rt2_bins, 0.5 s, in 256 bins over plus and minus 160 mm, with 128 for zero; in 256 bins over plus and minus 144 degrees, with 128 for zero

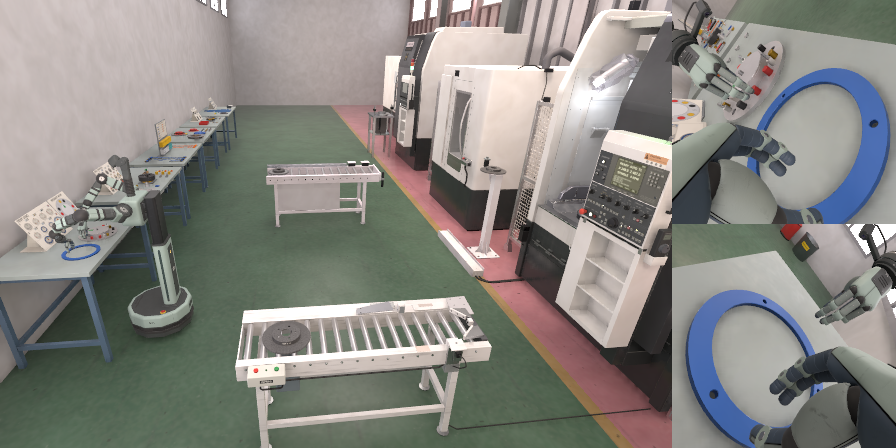R 438 63 933, 0 -1 -100, 1 100 -1, 29, tips 13 19 104, 20 60 105, 5 60 105, -9 34 55. L 439 297 933, -1 -1 -100, 0 100 -1, 41, tips 13 -12 104, 20 -66 105, 5 -67 105, -8 -34 56. Base. Camera -1190 3054 2307, -12 -91 -41, -99 12 1

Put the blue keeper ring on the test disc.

0 126 131 99 128 128 128 123 128 126 128 128 131 128 128 131 128 128 128 128 125 129 98 128 128 128 123 128 128 128 128 128 128 128 128 128 128 128 128 128 128 128
